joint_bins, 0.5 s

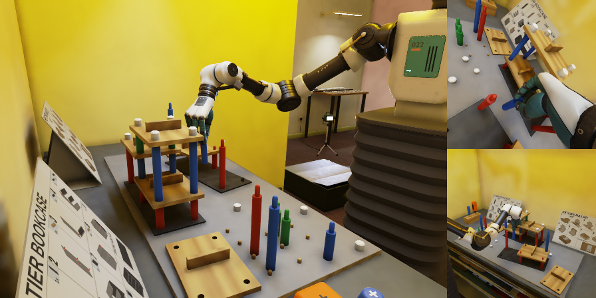R joints 21 49 91 65 -79 -25, 498 -453 190, -1 0 -100, 89 46 -1, 1, tips 16 38 123, 24 54 125, 6 53 125, -10 42 56, -22 41 51. Torso joints 447. Base. Camera 1035 330 450, -59 -75 -30, -78 62 1

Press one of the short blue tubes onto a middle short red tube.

136 164 77 177 129 69 0 128 128 128 128 128 128 128 128 128 128 128 128 128 128 128 128 128 128 128
